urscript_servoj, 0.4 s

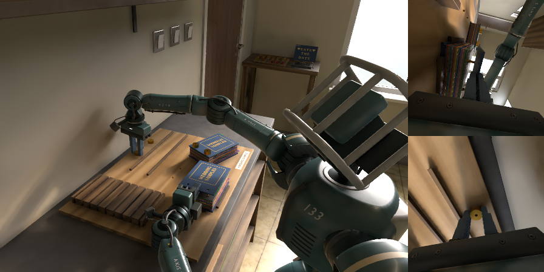R joints 112 44 -118 45 -71 92 -57, 572 -464 28, 1 -1 -100, 81 -58 1, 24. L joints 82 19 -89 93 -11 41 1, 362 -163 78, -42 -91 -4, -3 -4 100, 3. Torso joints 220. Base. Camera 419 540 625, -9 -88 -47, -100 8 4
servoj([1.9527, 0.7641, -2.0533, 0.7779, -1.2360, 1.6123, -0.9934]) # right
rq_move(200) # right
servoj([1.4333, 0.3238, -1.5460, 1.6170, -0.1833, 0.7108, 0.0223]) # left
rq_move(247) # left
set_torso([0.220])
set_base([0.000, 0.000, 0.0000])

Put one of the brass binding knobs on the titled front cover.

servoj([1.9514, 0.7631, -2.0532, 0.7754, -1.2356, 1.6123, -0.9948]) # right
rq_move(218) # right
servoj([1.3918, 0.3178, -1.5429, 1.6005, -0.1956, 0.7199, -0.0195]) # left
rq_move(254) # left
set_base([0.000, 0.000, 0.0002])
